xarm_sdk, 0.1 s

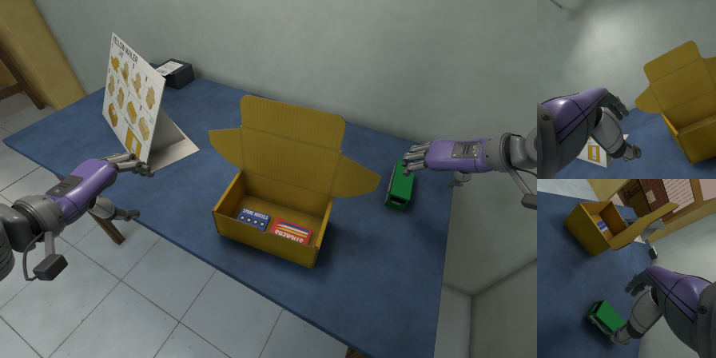R 529 -354 167, 38 -18 -91, 44 90 0, 76, tips 15 1 124, 21 92 125, 4 92 125, -13 93 122. L 443 238 217, 47 -30 -83, -82 22 -54, 62, tips 15 -8 125, 21 -85 125, 4 -85 126, -12 -86 122. Base. Head 0 48. Camera 138 0 591, 67 0 -74, 0 -100 0
right.set_servo_cartesian([529.3, -354.4, 166.8, 180.0, 25.1, 154.1])
right.set_gripper_position(674)
right.move_thumb(14.6, 1.2, 124.2)
right.move_index(21.4, 92.3, 125.0)
right.move_middle(3.7, 92.4, 125.4)
right.move_ring(-12.5, 92.6, 121.9)
left.set_servo_cartesian([442.6, 237.6, 216.9, -147.2, -8.2, -110.2])
left.set_gripper_position(546)
left.move_thumb(15.0, -8.4, 124.6)
left.move_index(20.7, -85.2, 125.5)
left.move_middle(4.0, -85.0, 125.7)
left.move_ring(-12.3, -85.7, 121.8)
base.move(0.0, 0.0, 0.0)
head.move(0.1, 47.9)

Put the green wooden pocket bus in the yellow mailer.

right.set_servo_cartesian([539.3, -355.4, 153.8, 180.0, 25.0, 154.0])
right.set_gripper_position(677)
right.move_thumb(14.7, 0.9, 124.2)
right.move_index(21.4, 92.4, 125.0)
right.move_middle(3.8, 92.6, 125.4)
right.move_ring(-12.5, 92.8, 121.9)
left.set_servo_cartesian([442.6, 237.6, 216.7, -147.3, -8.2, -110.2])
left.move_thumb(15.1, -8.1, 124.6)
left.move_index(20.7, -85.8, 125.8)
left.move_middle(4.0, -85.2, 125.7)
left.move_ring(-12.3, -85.9, 121.8)
